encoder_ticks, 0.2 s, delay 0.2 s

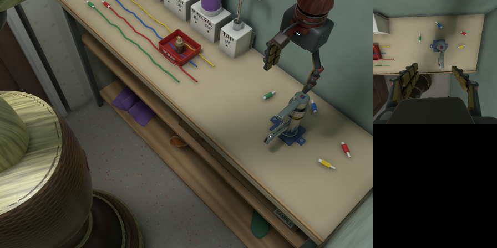R joints 7 31 20 66 0 62 -29, 735 -83 286, 1 0 -100, 38 -93 0, 95. Torso joints 266. Camera 310 -536 973, 18 50 -85, 94 -35 0
2126,2399,2274,2803,2049,2757,1716,95,266

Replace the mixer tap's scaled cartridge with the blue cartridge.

2126,2397,2274,2804,2049,2759,1715,95,267
